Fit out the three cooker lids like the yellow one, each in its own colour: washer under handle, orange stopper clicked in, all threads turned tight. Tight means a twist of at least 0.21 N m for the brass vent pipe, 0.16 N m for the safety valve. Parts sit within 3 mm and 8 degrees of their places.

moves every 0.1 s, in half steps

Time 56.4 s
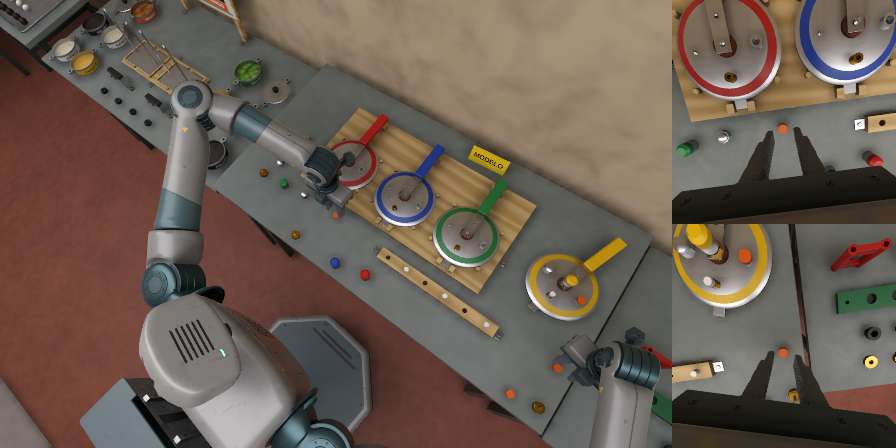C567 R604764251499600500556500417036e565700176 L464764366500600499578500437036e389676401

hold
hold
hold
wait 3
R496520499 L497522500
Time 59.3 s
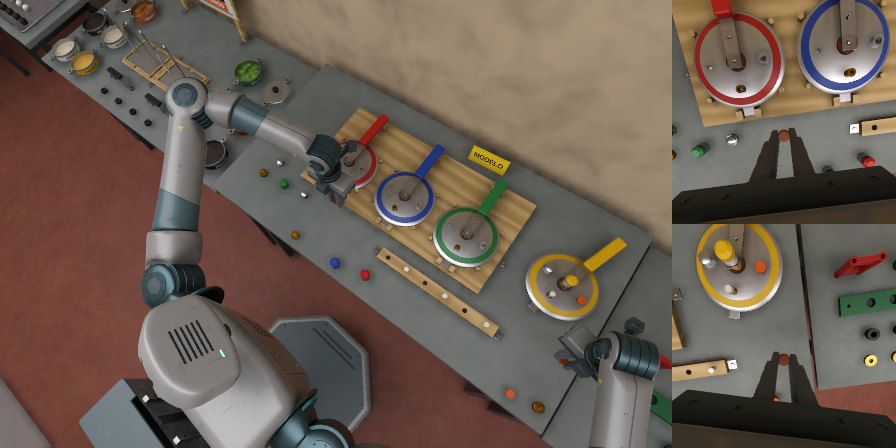C567 R601756257500600501556501417018e565698178 L467756372500600500578500437019e388673401

R450452614497500500500 L567454612e533494495
R443476631 L577476626e548506495
R438490640 L576492624
R436496644 L565498611
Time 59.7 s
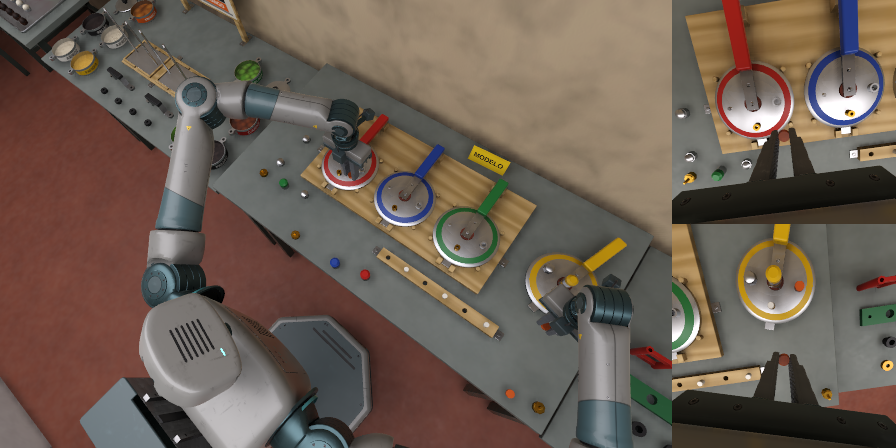C567 R593752278500600499556499417018e570695194 L479752391499600498578499437019e394673400

R435496645 L548506584
R433496644 L532514558
R433498644 L518528533
R435498645 L508534516
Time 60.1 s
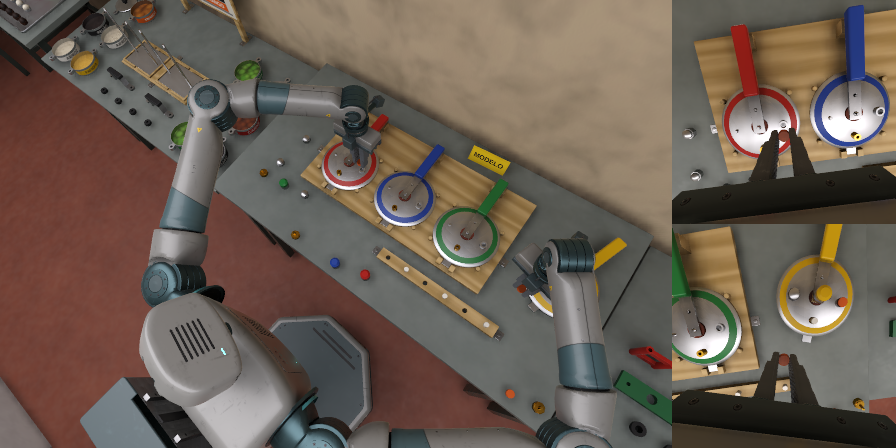C567 R584752298500600499556499417018e572695215 L485754400500600499578500437019e400676399

R435498645 L501534506
R437498642e480494638 L499528502
R442496628e475492627 L498518499
R449498611e473494613 L497510498
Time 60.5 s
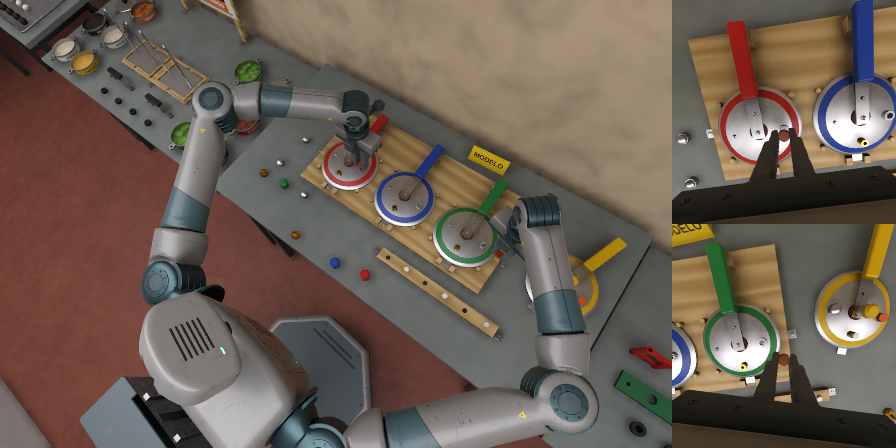C567 R573752324500600499556499417018e569694237 L485759401500600500578500437019e401678400

R460504582e477500584
R472514556
R485524531
R492532514
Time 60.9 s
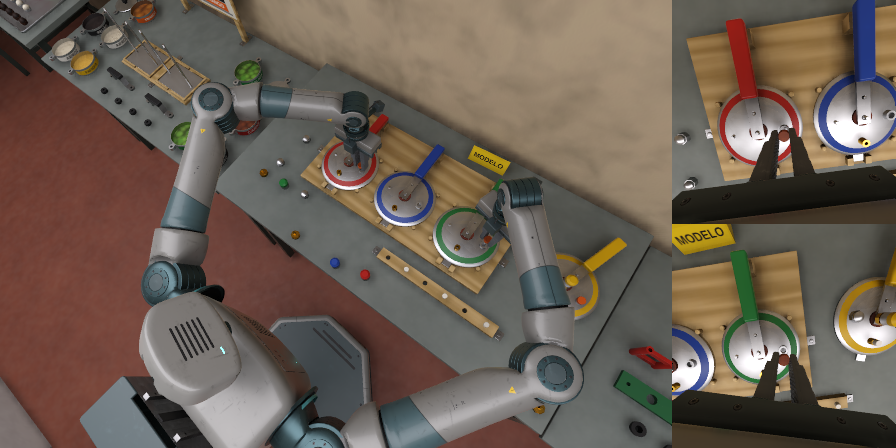C567 R569755333500600499556499417018e566694248 L485759401500600500578500437019e401679400

R498530503
R498526499
R500516497
R498510499
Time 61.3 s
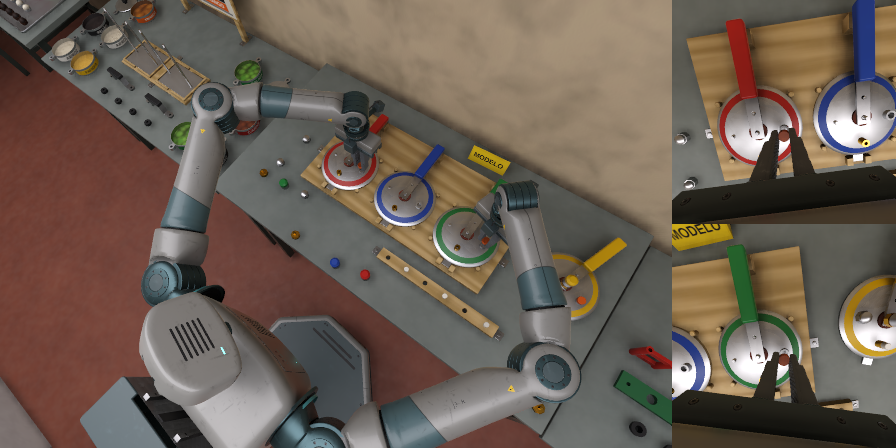C567 R569759334500600500556500417018e566697249 L485759401500600500578500437019e401679400

hold
R498500499
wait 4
R499498494 L500498497
hold
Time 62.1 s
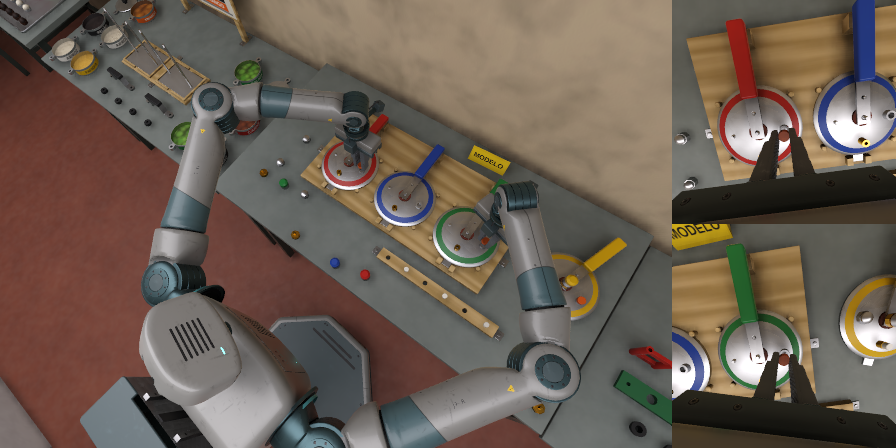C567 R569759334500600500556500417018e566697249 L485759401500600500578500437019e401679400

hold
R500498497
L500498497
hold
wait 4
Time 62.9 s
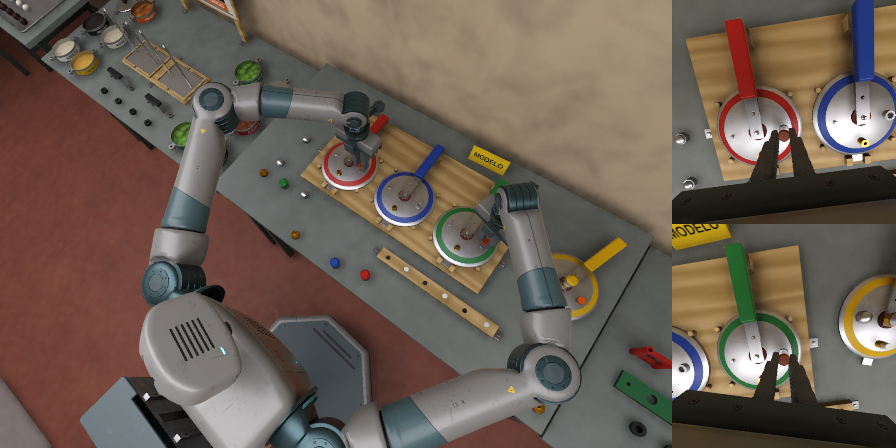C567 R569759333500600500556500417018e566697248 L486759401500600500578500437019e401679400

R498504499 L498504499
R498510499 L498510499
R498516499 L498516499
R498516499 L500516500
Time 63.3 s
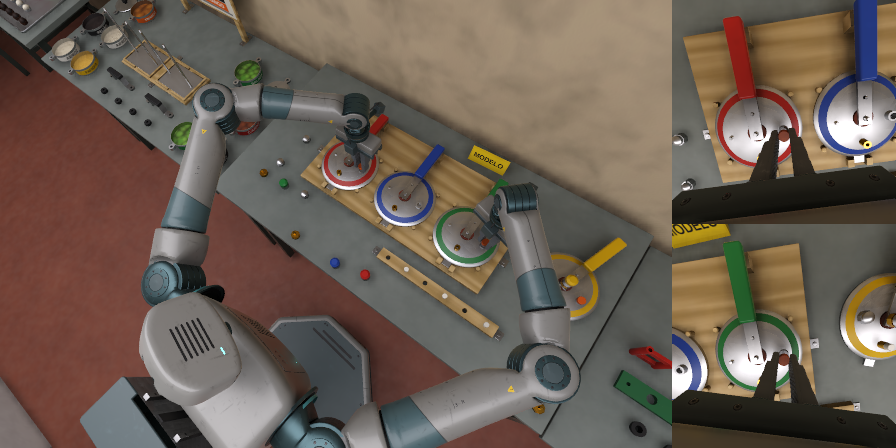C567 R569761333500600500556500417018e566698248 L485761401500600500578500437019e401680400

R498520499 L498518499
R498520499 L498520499
R498516499 L498516499
hold
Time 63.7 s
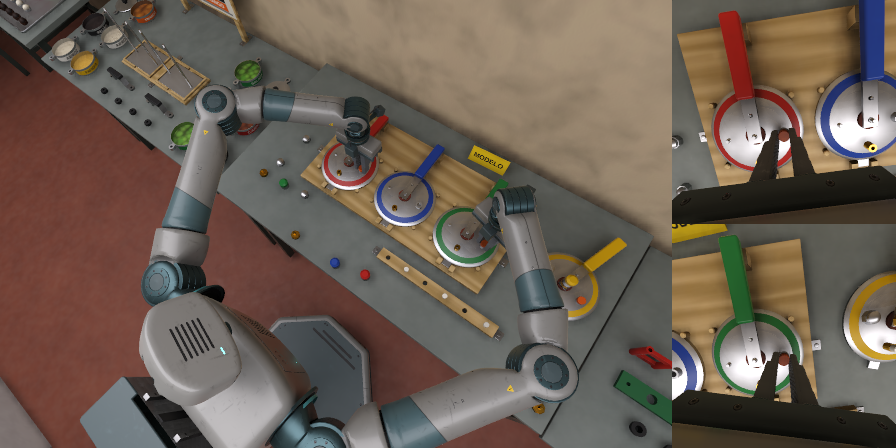C567 R569764333500600500556500417018e566700248 L486764401500600500578500437019e401681400

hold
hold
R498500499500500500510 L498500499500500500510
R498500499500500500509 L498500499500500500508
hold
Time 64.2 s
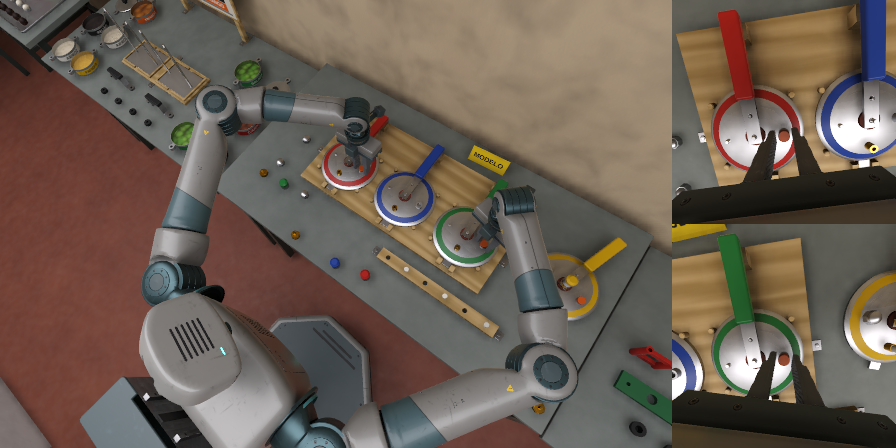C567 R569765333500600500556500417028e566700248 L486765401500600500578500437029e401682400

hold
R500494497 L498494496
R500482497 L498482496e505488496
R500470497 L498470499
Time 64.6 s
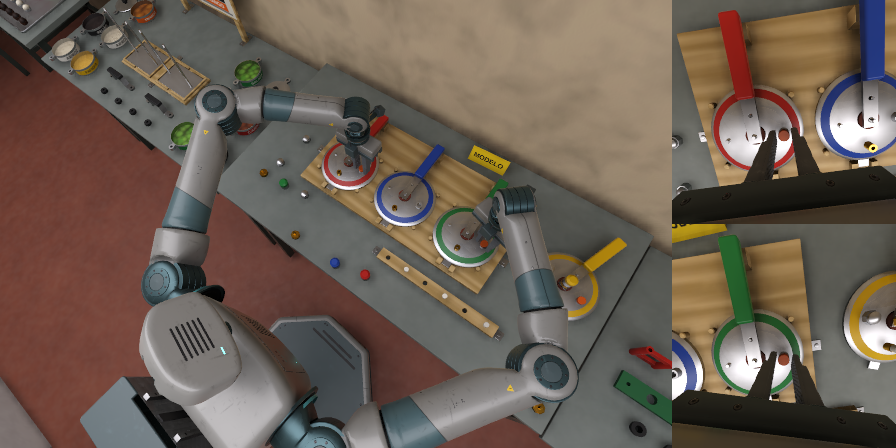C567 R569764333500600499556500417027e566700248 L485764401500600500578500437027e401681400

R498472499 L498472499
hold
R498492499
R498496499
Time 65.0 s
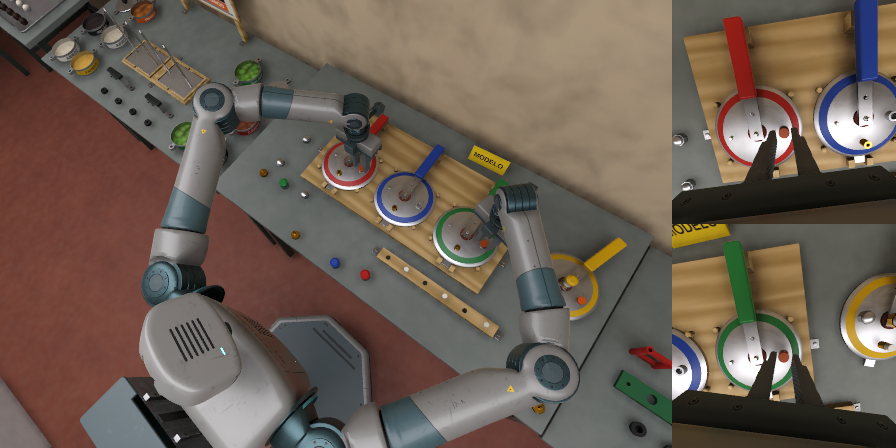C567 R569761333500600500556500417027e566698248 L485761401500600500578500437027e401679400

hold
R497496498500500500480 L498498499500500500480
hold
hold
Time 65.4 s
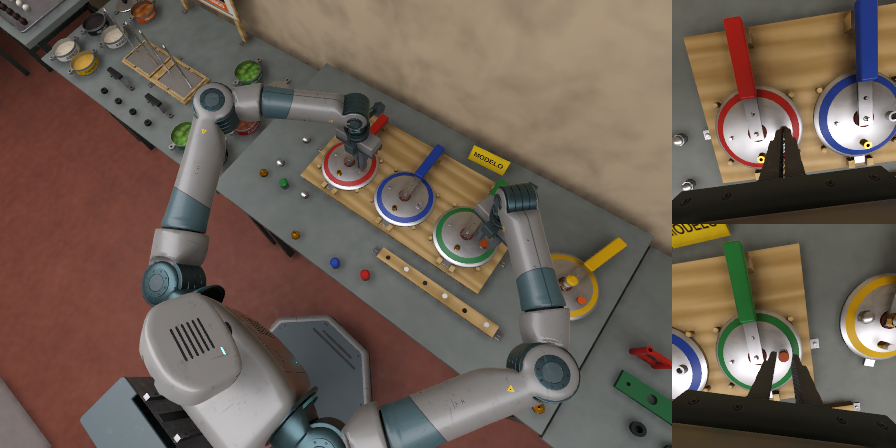C567 R569761333500600499556500417027e566698248 L485761401500600500578500437003e401679400

hold
L500498497
hold
hold
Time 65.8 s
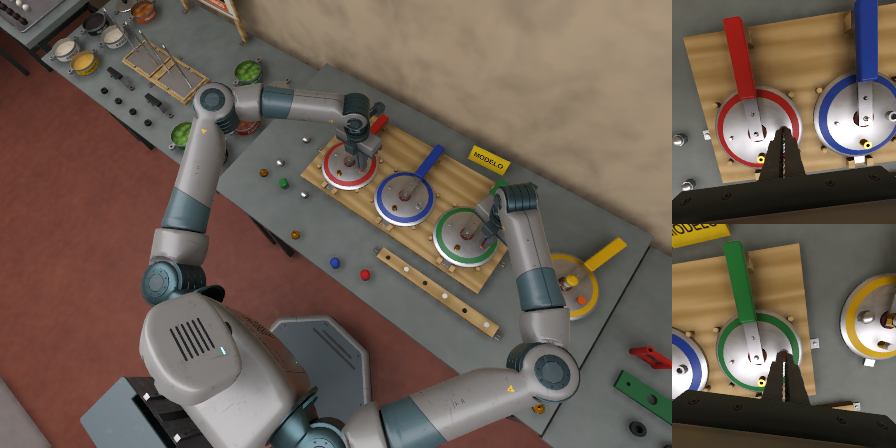C567 R569761333500600499556500417005e566698248 L486761401500600500578500437003e401679400

hold
R498504499 L498502499
R498512499 L498510499
R500520497 L498520499
R500524497 L498524499
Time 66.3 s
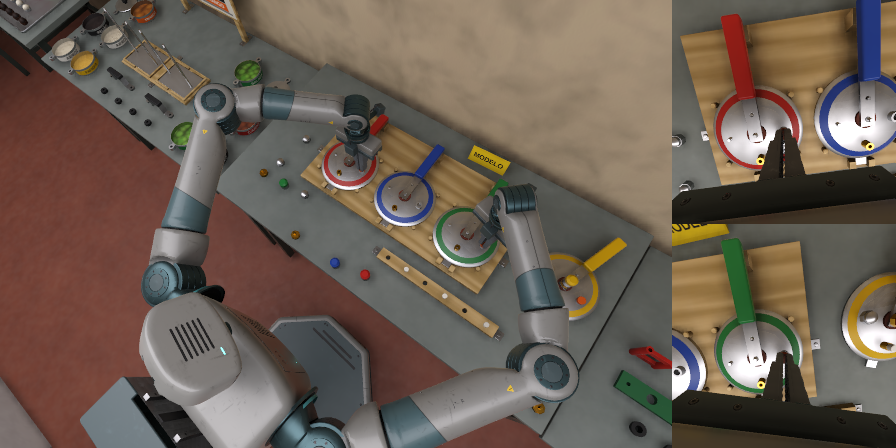C567 R569762333500600499556500417005e566699248 L486762401500600500578500437003e401680400

R500526497 L498526499
R498530499 L498532499
R498538499500500500500 L498540499
R498548499 L498548499
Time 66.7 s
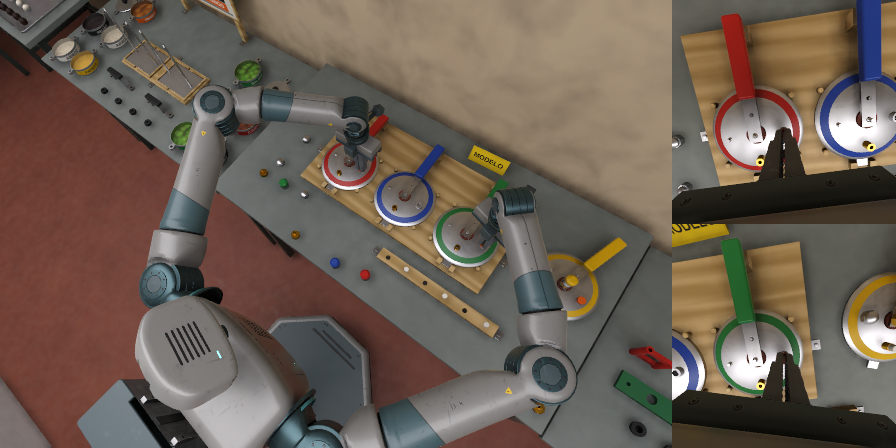C567 R569763333501600501556500417005e566700248 L485763401501600501578500437003e402681400

R498552499 L498552499
R498550499
hold
hold
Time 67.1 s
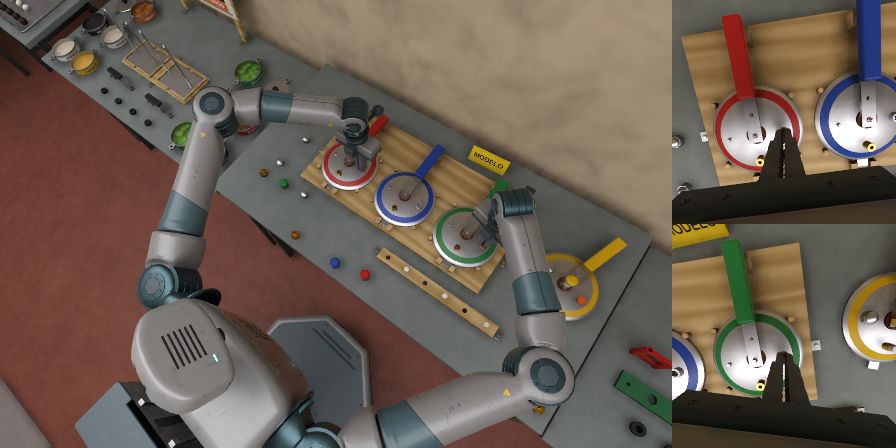C567 R569763333501600502556501417005e566700249 L485763401501600501578500437003e402681400

R498522499 L498524499
R498496499 L498496499
R498474499 L498476499
R499454494 L497456498500498500500
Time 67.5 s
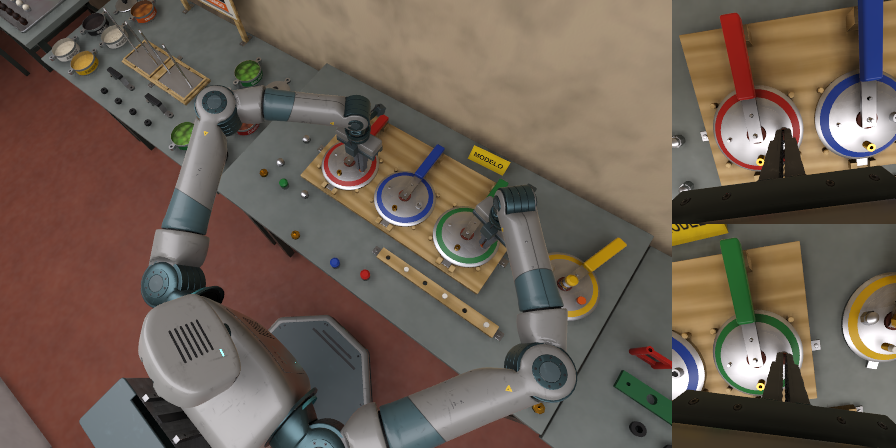C567 R569763334500600500556500417005e566700249 L486763401499600499578500437003e402681400

R500442480 L484442498501488498500e482464497
R500440456501500498537 L466438495501472498538
R505460425500502500500 L440458501500446500500
R515480397500504500500 L423480508500424500500
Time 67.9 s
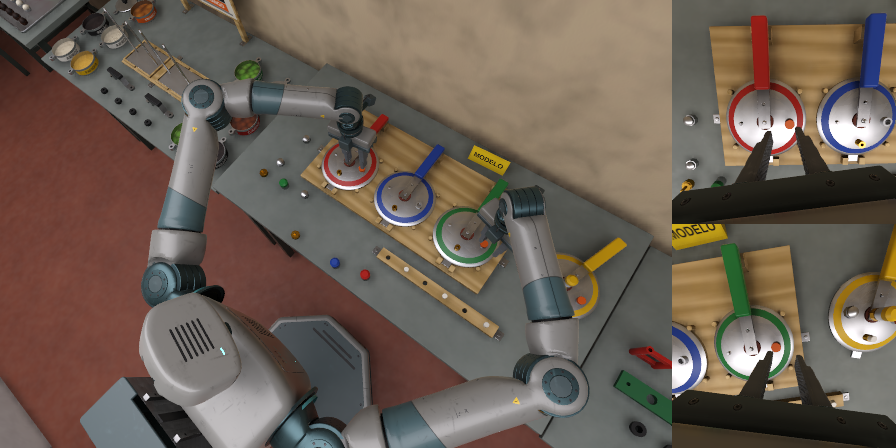C567 R570754326500600500555500417042e568695243 L480754401500600500588500452041e397675400

R521494372 L402494513500402500500
R523498351500504500500 L386500514500388500500e397488507
R523500337499504502500 L376498515500378500500
R524500333499504502500 L372498514500374500500
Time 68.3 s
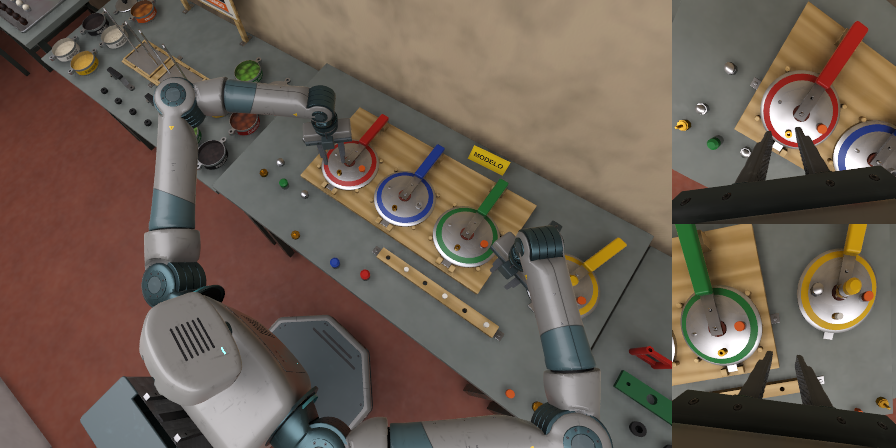C567 R574754307501600500554500416042e571696221 L465754404500600501600500503041e380673401

R524500333499504502500 L372498514498372499500
R525500335499504502500e488502346 L373500515497372500500e384506490
R525500335499504502500e478500349 L373500515499372502500e383506485
R525498335499506502500 L373500515499372502500e386510480
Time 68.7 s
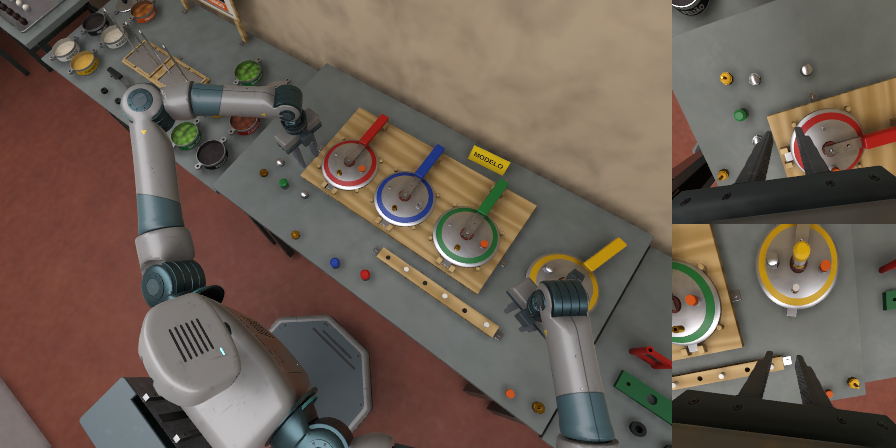C567 R578754277500600501552500414042e570697195 L442754407501600500568500574041e360674400

R524500333 L372500514499374502500e384518476
R524500333498504499500 L372500514500374500500e385526472
R523498334498504499500 L372500514499374502500e387532468
R523498337498504499500 L375500513499374502500e391536463
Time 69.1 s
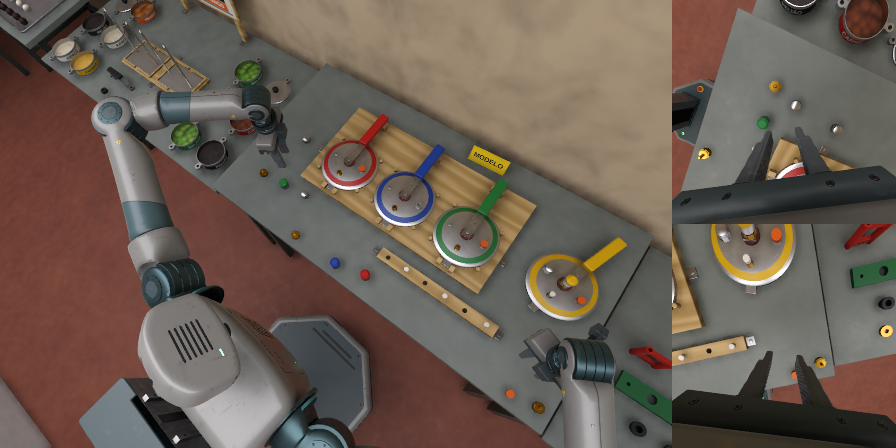C567 R583754250500600501549500413042e562697171 L422754409501600500504500600041e340677395

R522498353499504502500 L387500513499386502500
R521502372499504502500 L403502512502402501500
R516510403 L425512508502426501500
R512524432 L447526506502446501500
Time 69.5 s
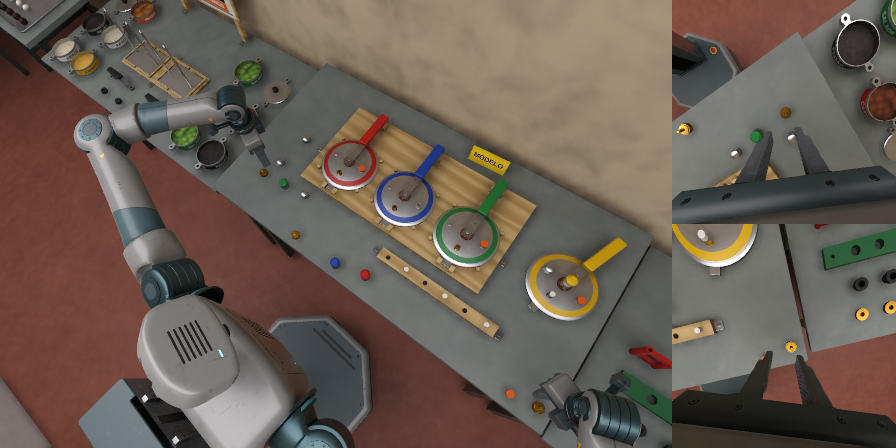C567 R586755230500600501548501412042e553699154 L407755411501600501453500588041e325684389

R513546465 L461546499
R515562489 L471562492499486502500
R516556502 L478558489
R509540504 L486542492
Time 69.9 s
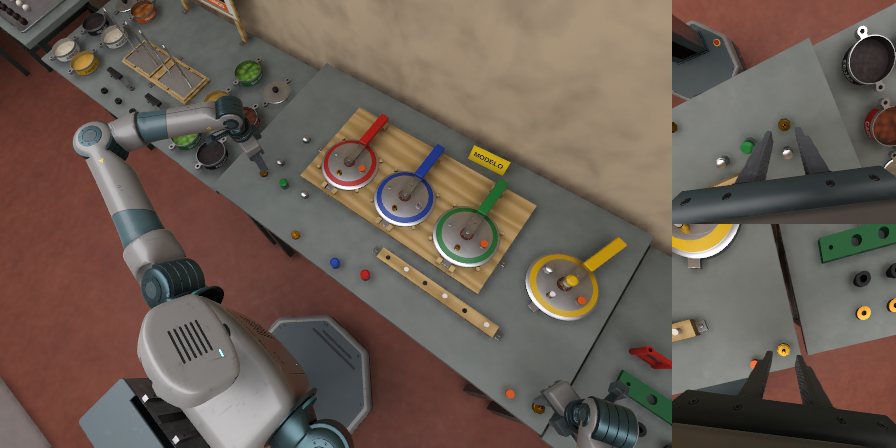C567 R588764228499600500548500412042e551700152 L402764410500600500444500583041e321689388

R505520504 L492522494
hold
hold
hold
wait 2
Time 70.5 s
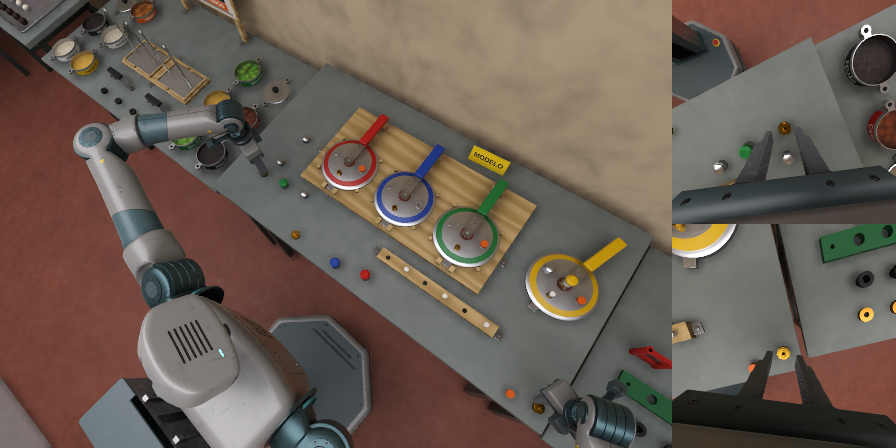C567 R589766228500600500548500412042e552700152 L402766410500600500445500583041e320690387

R497522498501512498500 L497522500500498500500
R497544498501520498500 L496542502500496500500
R497556498500520500500 L496556502
R497550500 L497550500
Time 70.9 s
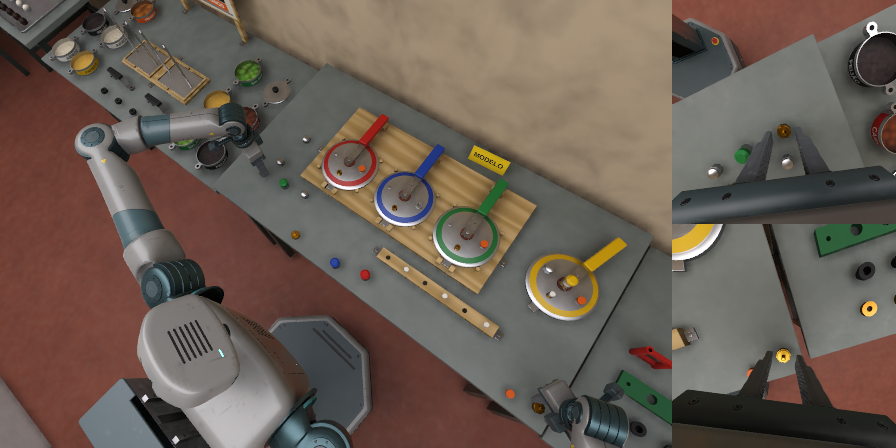C567 R589771228500600500541500409042e551701152 L401771410499600500443500582041e321691388

R497534500 L498534499e502520504
R498520499 L498520499
hold
hold
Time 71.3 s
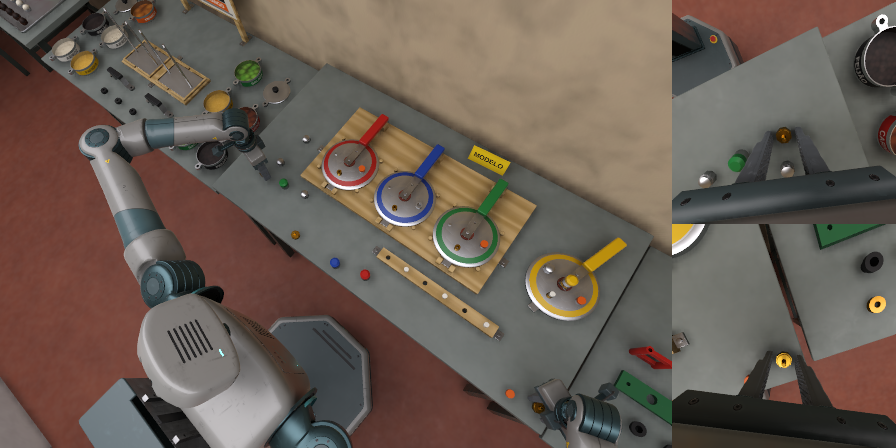C567 R589775228500600500539500408042e552701152 L401775410500600500443500582041e321694388

hold
hold
R498498499500500500460 L498498499501500498460
R498498499500500500460 L498498499501500498460
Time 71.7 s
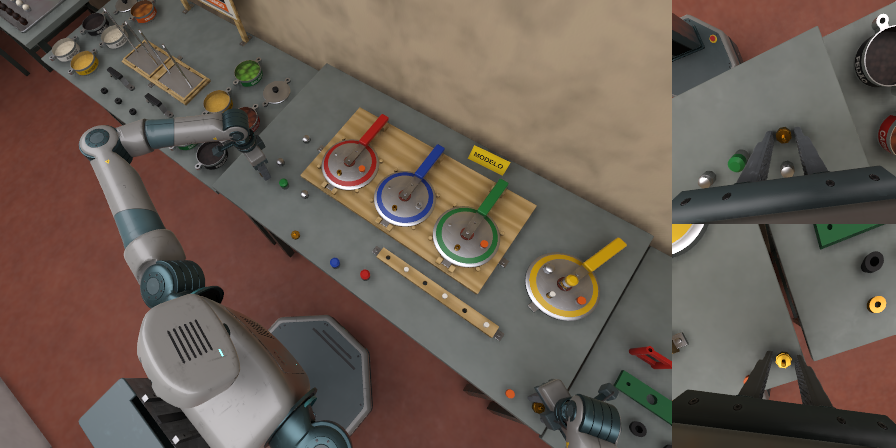C567 R589776228500600500539500408036e552701152 L402776410500600500443500582026e321694388

R498498499500500500464 L498498499500500500474
hold
hold
hold
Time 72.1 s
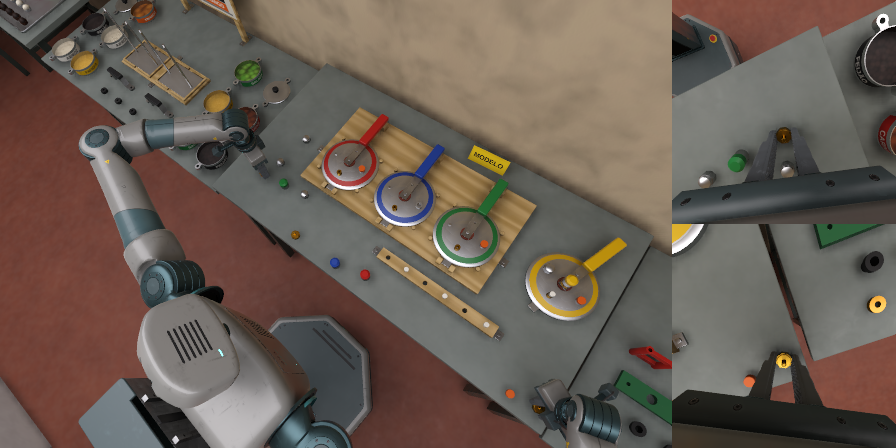C567 R589776228500600500539500408026e552701152 L402776410500600500443500582026e321694388

R498466499 L498468499
R497434500 L501436498501498498500
R494402515501496498500 L513402499501486498500
R488390533500492500500 L531390498500472500500
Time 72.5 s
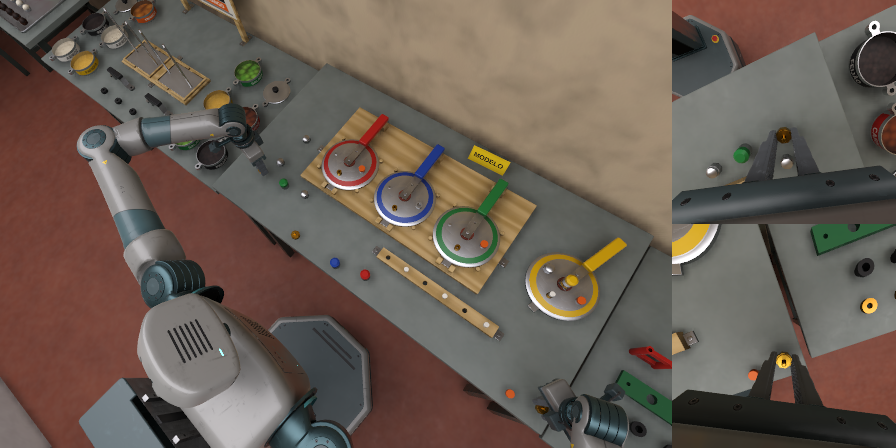C567 R589768229500600500539500408026e552700152 L402768410500600500442500581026e320693387

R481400565500486500500 L563400498500448500500
R476422596500480500500e547484578 L593422501499426502500e593436542
R468454623500474500500e556484600 L619452499499404502500
R463476641500470500500 L638474500500390500500
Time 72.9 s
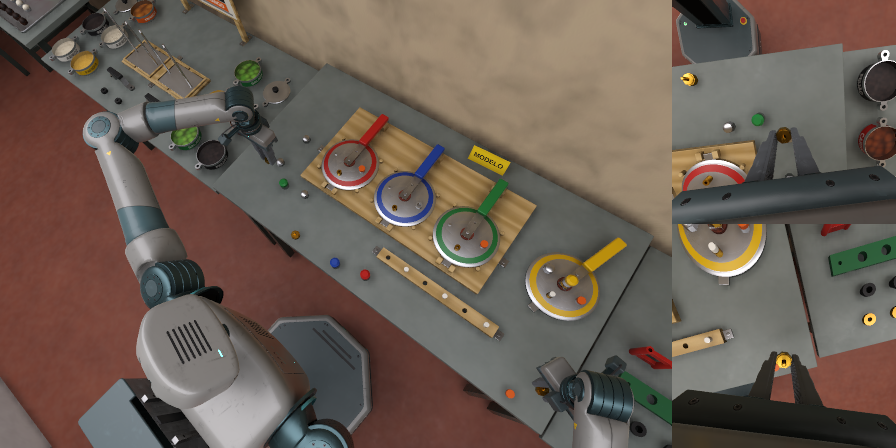C567 R585754242500600500548500412026e558698162 L415754410500600500417500556026e332684393

R459490650500468500500 L644490498502382501500
R458496654500466500500 L650496497501378498500
R457498656502466501500 L652498498501376498500
R457498656502466501500e540494647 L652498498501376498500e658464520
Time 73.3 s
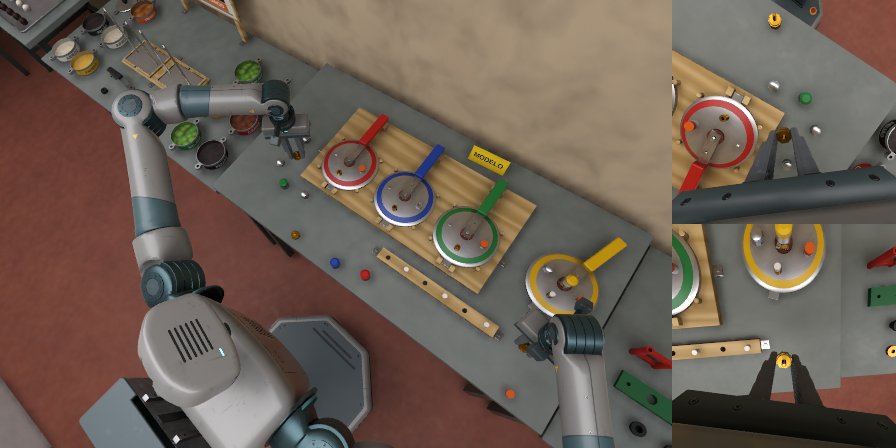C567 R579753267500600499563500422026e567697183 L439753410499600500400499493026e355677400

R455498655503466500500e530492650 L653498496501376498500e659466511
R457498656501466498500 L648498496501378498500e656468502
R457496656501466498500 L636498496501388498500e643480497
R457496656501466498500 L617498498501404498500
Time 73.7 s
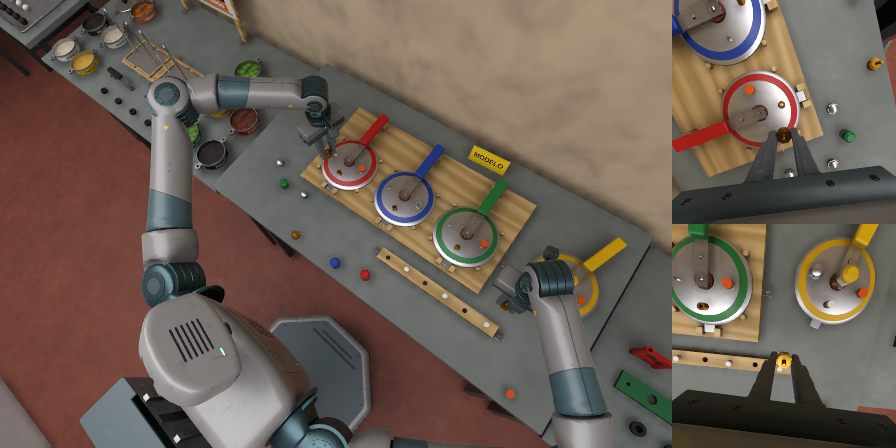C567 R573754289500600500575500434026e571696208 L460753410499600499421498438026e380671401

R457496656503466500500 L587502499501426498500
R455498655503466500500 L560508499501448498500
R455498655501466498500 L533518499501470498500
R456498653501466498500 L514524498
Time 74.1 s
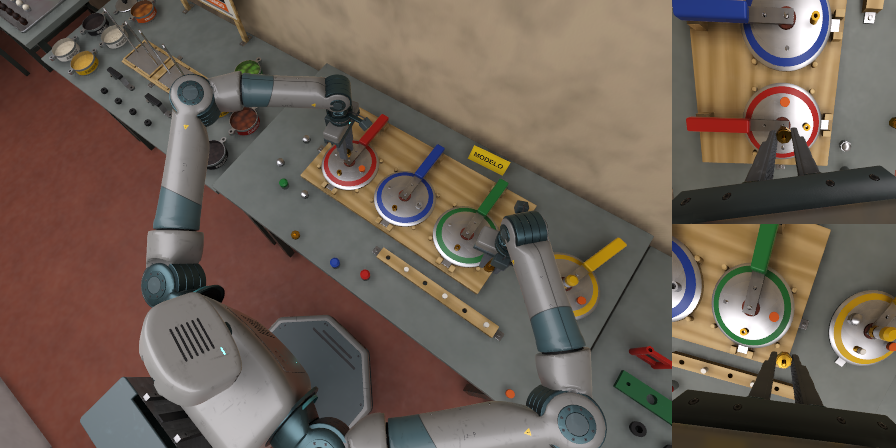C567 R567754314499600500586500449026e570695233 L474754410499600499452499412026e392671400

R461498640501470498500 L503522500
R465498620501474498500 L498518499
R475502590503480500500 L498510499
R483508562503486500500
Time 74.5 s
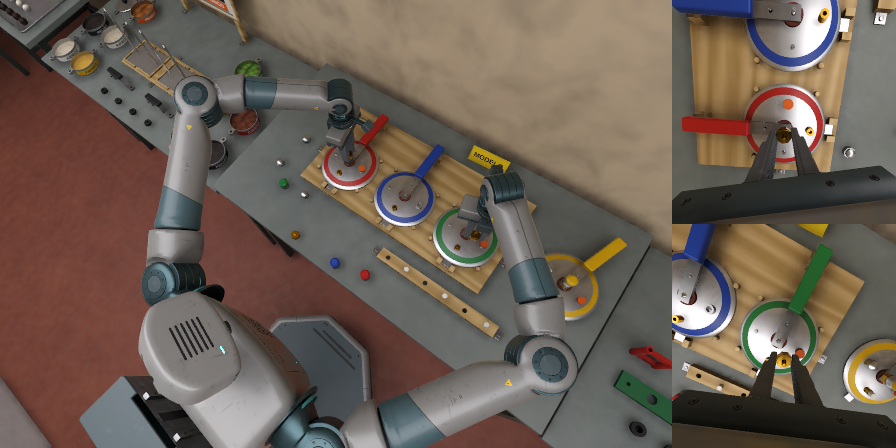C567 R560754338500600499594500466026e564695253 L476758410500600499456499410026e393672400

R491516533
R495522514
R498522503500498500500 L500498497
R498518499
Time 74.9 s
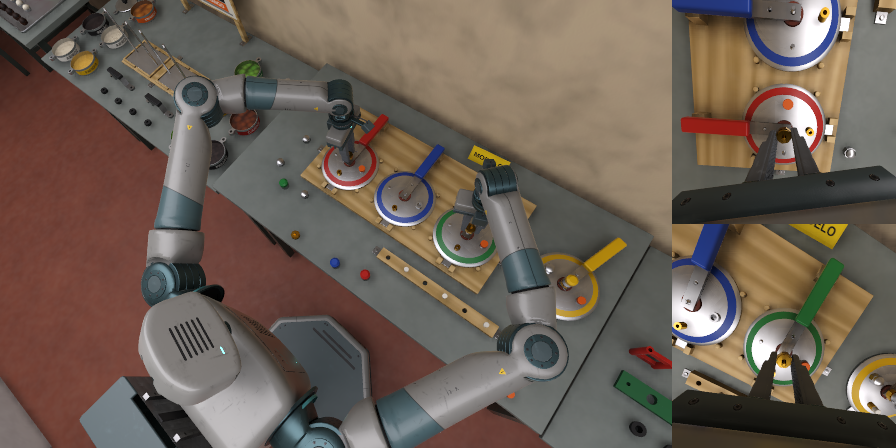C567 R559757343500600500595500469026e563697257 L476759410500600499456499410026e393673400

R500510497
R500504497
hold
hold
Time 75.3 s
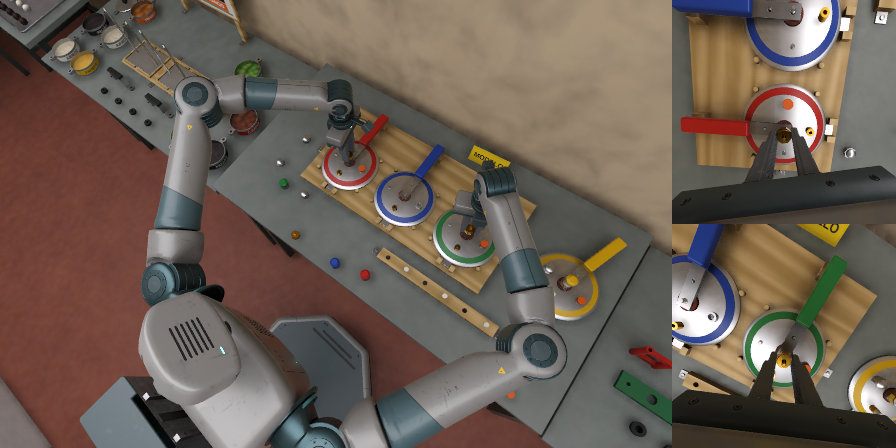C567 R559759343500600500595500469026e563697257 L476759410500600499456499410026e393673400

hold
R498506499 L498504499
R498512499 L497512498
R498516499 L497516498
R498518499 L497516498
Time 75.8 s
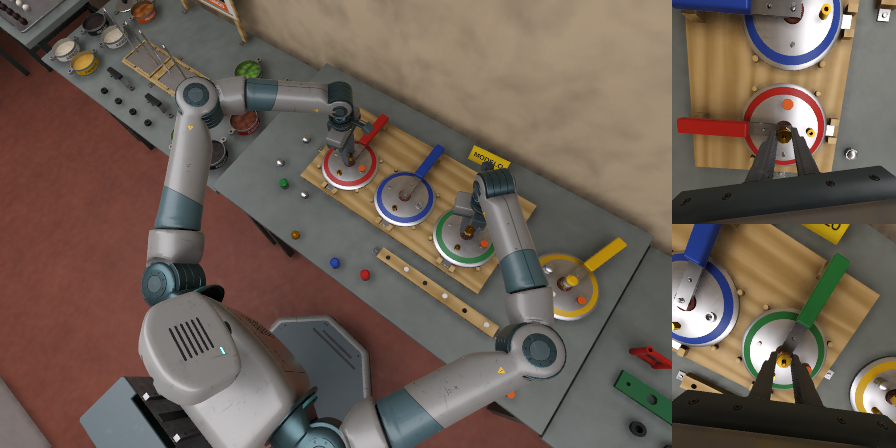C567 R559760343500600500595500469026e563698258 L475760410500600499456499410026e393673400

R500518497 L498516499
R500518497 L498516499
hold
hold
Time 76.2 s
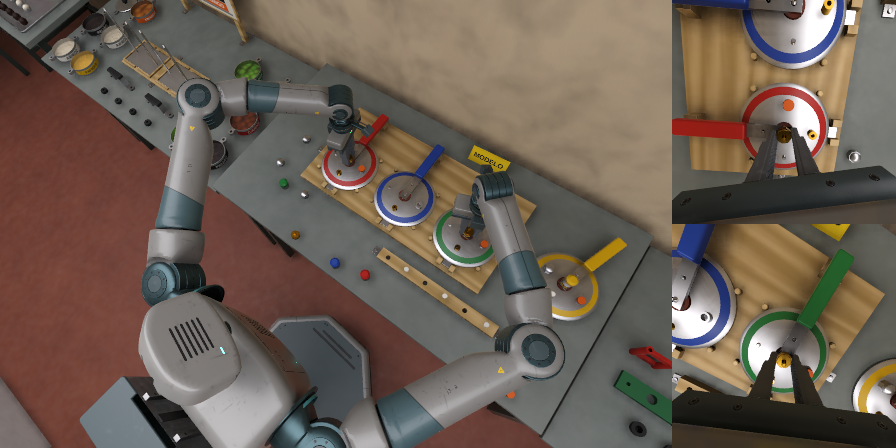C567 R559763343500600500595500469026e563700257 L475763410500600499456499410026e393675401

hold
hold
R498498499500508500500 L500500497500508500500
R498498499500546500500 L500500497500546500500
R498498499500592500500 L500500497500592500500
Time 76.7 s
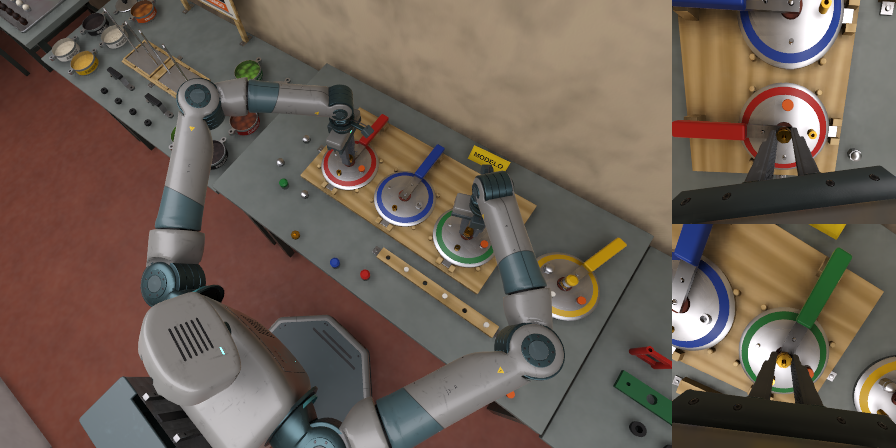C567 R559763343500600500594500467026e563700258 L475763410500600499454499411026e393675401

R498498499500628500500e498498503 L500500497500628500500e503516502
R498498499500644500500 L500500497500644500500
R498498499500650500500 L500500497500650500500
R498498499500652500500 L500500497500652500500
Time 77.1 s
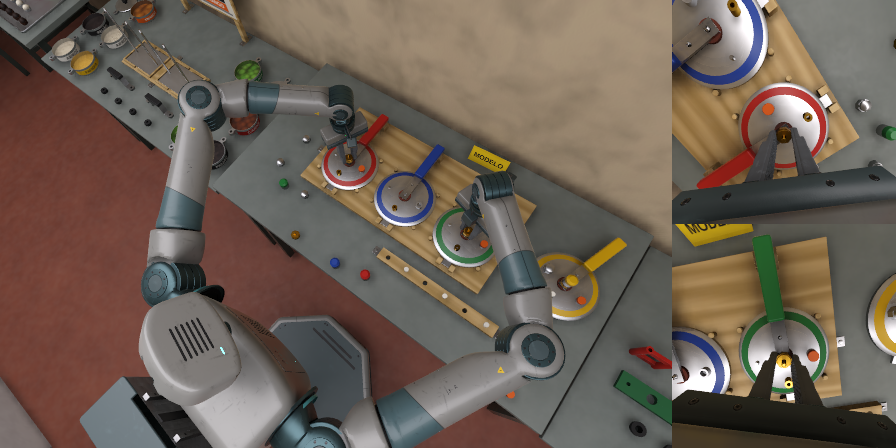C567 R559763343500600500554500416026e563700257 L475763410499600500409499458026e393677401

R500498497500652500500 L500500497500654500500
R500498497500652500500 L500500497500654500500e500516503
R500498497500652500500 L498500499500654500500
R500498497500652500500 L498500499500654500500
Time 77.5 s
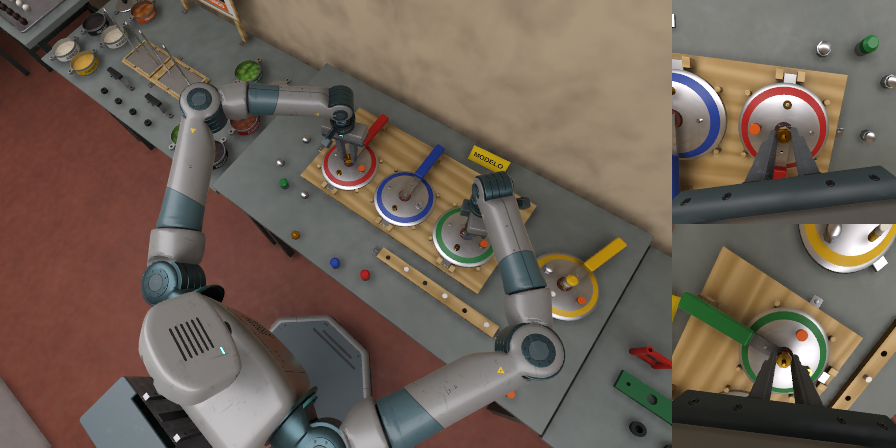C567 R559763343500600500463500407026e563700257 L476763410500600500413499550026e392680402

R500498497500652500500 L498500499500652500500
R500498497500652500500 L497500498500652500500
R500498497500654500500 L498500499500652500500e503516502
R500498497500654500500 L498500499500652500500
